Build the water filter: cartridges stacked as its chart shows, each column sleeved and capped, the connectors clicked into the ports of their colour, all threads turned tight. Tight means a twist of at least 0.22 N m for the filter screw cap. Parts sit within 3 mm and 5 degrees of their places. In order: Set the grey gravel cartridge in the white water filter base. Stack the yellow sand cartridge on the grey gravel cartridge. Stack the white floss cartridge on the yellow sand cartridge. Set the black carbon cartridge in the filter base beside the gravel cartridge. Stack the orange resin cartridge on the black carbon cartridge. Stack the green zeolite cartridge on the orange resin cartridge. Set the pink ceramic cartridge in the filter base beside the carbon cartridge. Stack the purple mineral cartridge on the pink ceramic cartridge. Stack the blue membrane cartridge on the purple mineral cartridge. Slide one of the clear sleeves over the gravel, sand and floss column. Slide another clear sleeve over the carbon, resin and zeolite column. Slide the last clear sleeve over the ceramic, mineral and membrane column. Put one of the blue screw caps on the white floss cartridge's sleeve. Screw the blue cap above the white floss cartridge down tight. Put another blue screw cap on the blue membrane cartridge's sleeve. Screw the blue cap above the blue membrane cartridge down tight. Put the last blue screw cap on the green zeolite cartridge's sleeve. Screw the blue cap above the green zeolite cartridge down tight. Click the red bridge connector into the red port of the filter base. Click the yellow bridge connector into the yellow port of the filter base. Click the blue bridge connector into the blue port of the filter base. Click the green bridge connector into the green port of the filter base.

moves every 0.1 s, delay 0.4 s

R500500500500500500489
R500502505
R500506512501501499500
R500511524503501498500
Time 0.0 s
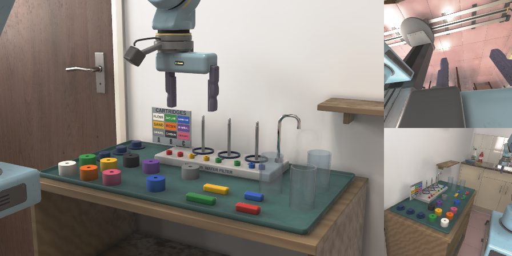C513 R490543470500600500586500449072e423452495

R499517536504501497500
R499521545505502496500
R499523550505502496500
R499523549505502496500
R499523549506502496500
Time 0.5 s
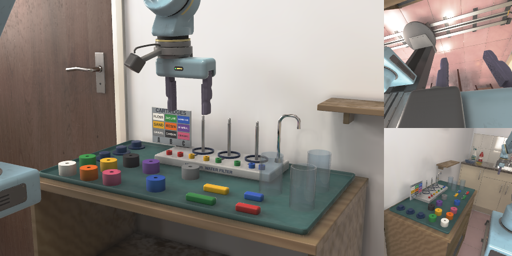C513 R490546477502600503585500448061e423452496

R499524550506502496500
R499523549505502496500
R499523549505503496500
R499523550506503496500
R499523550506502496500
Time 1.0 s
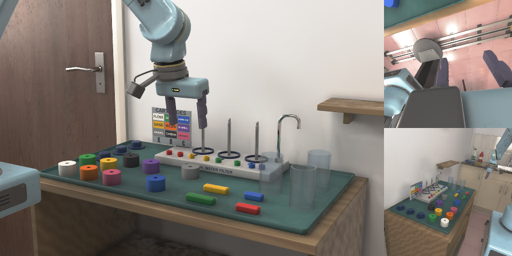C513 R490558504509599512583499444061e424453503

R499523550506502496500
R499523549505502496500
R499523549505502496500
R498523549506502496500
R499522548506502496500
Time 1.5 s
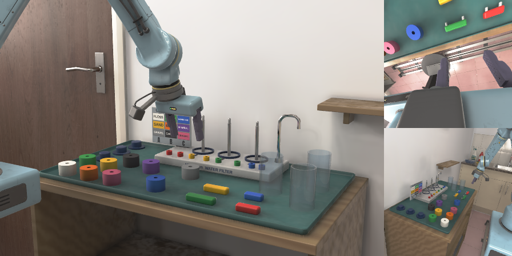C513 R489571531517596521580499441061e431457510

R499522549506503496500
R499523550506503496500
R499523549506502496500
R500522547505502496500
R501522541504502497500
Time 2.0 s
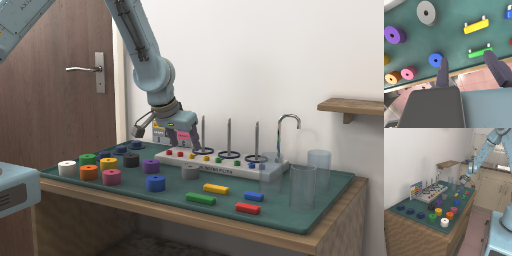C513 R489584557525592530578499437061e441465516

R503522531503501498500
R505518518
R504511508501500499500
R502506504
R502504501
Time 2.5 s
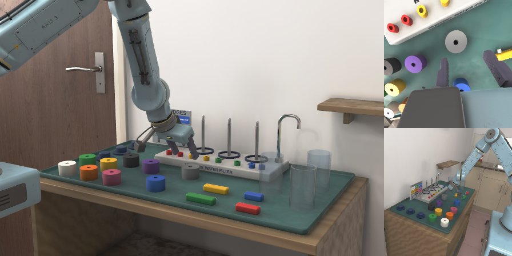C513 R488596582532587537575500434061e453480525

R501502501
hold
hold
R500501500
R501506501e504506499
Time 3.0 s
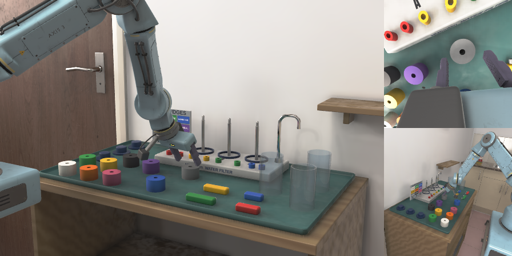C513 R490601586533587538575500434061e457487528

R502512503500501500500e507512501
R504517506e509516504
R505517507e509517505
R506513503
R505506499
hold
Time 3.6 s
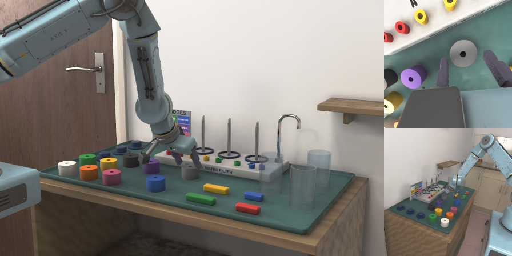C513 R491605587533587537575500434061e458489528

R501500500
R500500500500500500464
hold
R501500499
hold
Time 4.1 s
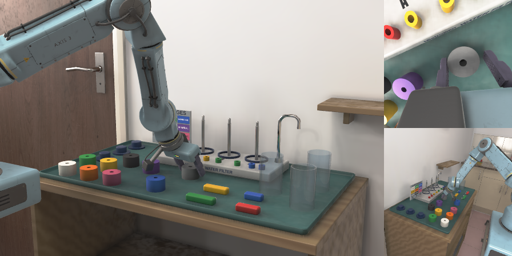C513 R493609588533587537575500434061e461495529

hold
hold
hold
hold
R499492500
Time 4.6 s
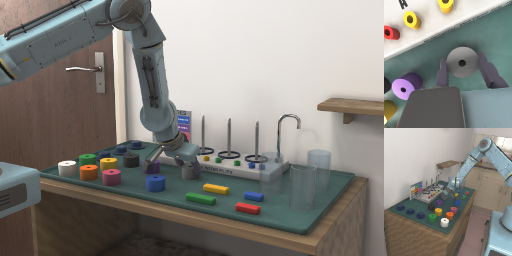C513 R493609588533587538575500434047e461495529

R500483501
R500469505500499500500
R501459510499498500500
R503456519499497500500
R506458530500496500500
R507463537500495500500
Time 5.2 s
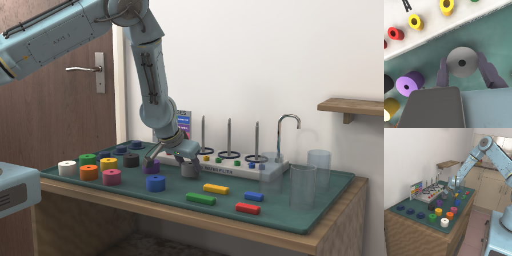C513 R493606588533587538575500434047e460492530

R507464540500494499500
R506465540500494500500
R508465540500494500500
R509470540500495500500
R510477538500496500500
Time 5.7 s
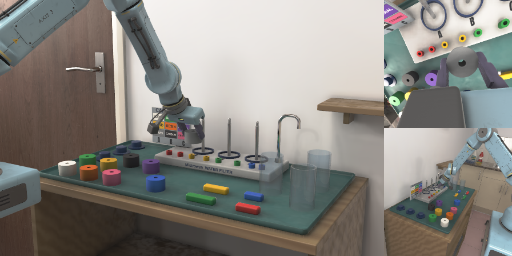C513 R496584600530587539579500439047e441477545

R511488532500497500500
R511499523e502519517
R508506512e502514511
R503506505
R501504500
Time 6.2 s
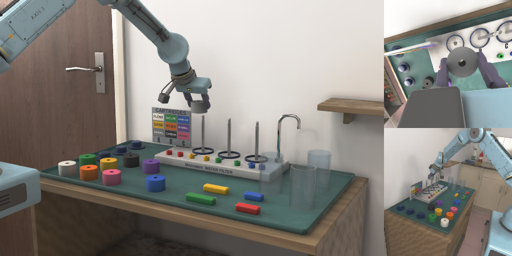C513 R500568621526587542585500447047e430478561

hold
R500501500
hold
hold
hold
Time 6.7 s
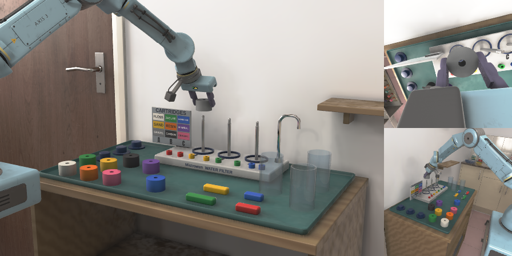C513 R503569628526587542585500448047e431484566

R499502499
R499505499
R499507499
R499508499
R499513499
R499521499
R500529500
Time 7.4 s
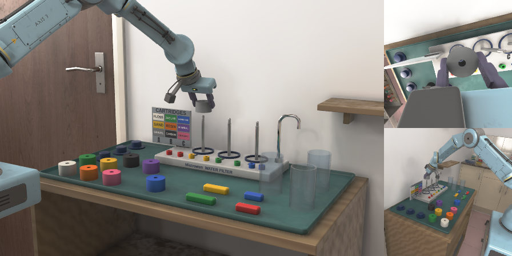C513 R503570628526587543585500448047e432485566

R500535500
R500540500
R500541501
R500534501
R500525500
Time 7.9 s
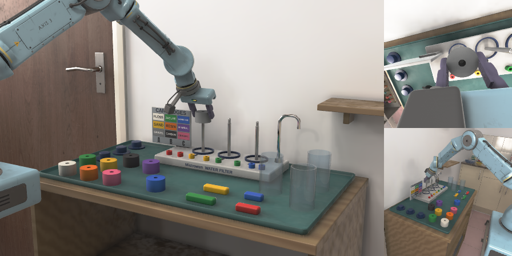C513 R503580627526587542585500448047e435489566

R500517500
R500512500500500500514
R500506500
R500502500
hold
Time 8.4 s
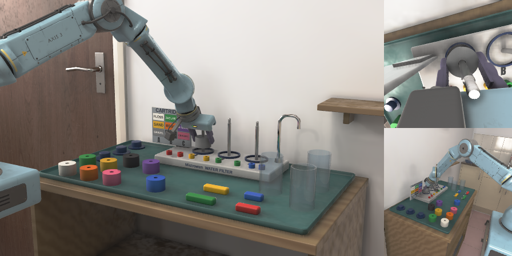C513 R503599627526587542585500448047e442500567

hold
hold
R495498498
R489495494
R484489483
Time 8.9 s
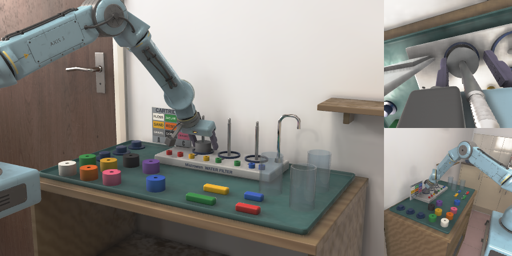C513 R503602627526587543585500448061e443502567

R481486472
R481485467
R481488468
R485493475
R490498484
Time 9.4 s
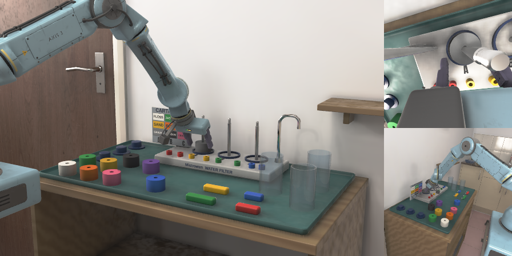C513 R497599622526587542585500448061e443497564

R495500493
hold
hold
R501500500
hold
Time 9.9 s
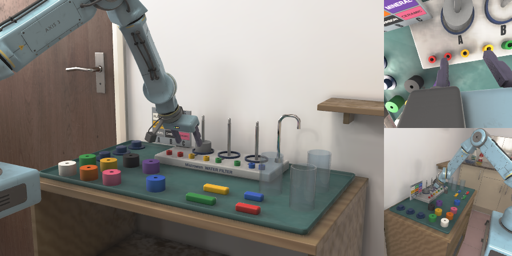C513 R489595609526587542585500448061e446485549

hold
B500497500
B500489500
B500477500
B500466500
B500456500
B500447500
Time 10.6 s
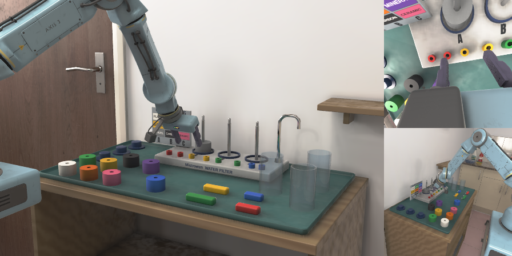C513 R490594609526587542585500448061e446485549

B500441500
B500437500
B500438500
B500439500
B500443499
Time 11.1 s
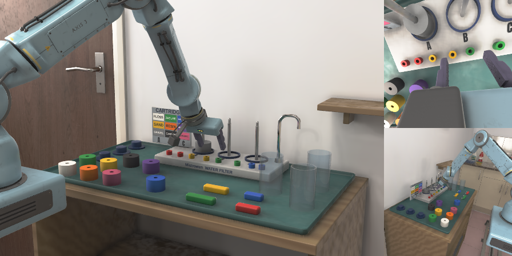C513 R509594598526587542585500448061e463485539

B500448499
B500456500
B500464500
B500476500
B500488500
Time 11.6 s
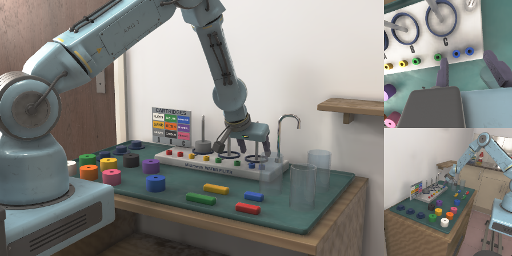C513 R538594580526587542585500448061e492485522

hold
R499500500
hold
hold
R499500500
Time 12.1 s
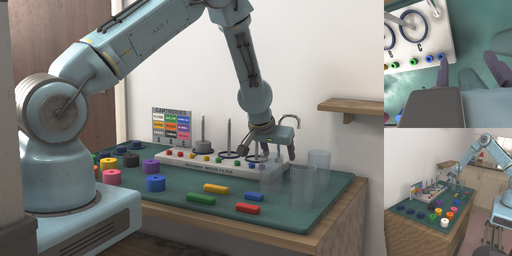C513 R550594573526587542585500448061e506485513

R492500503
R484500507
R470500514
R460500518
R452501521
R451501522
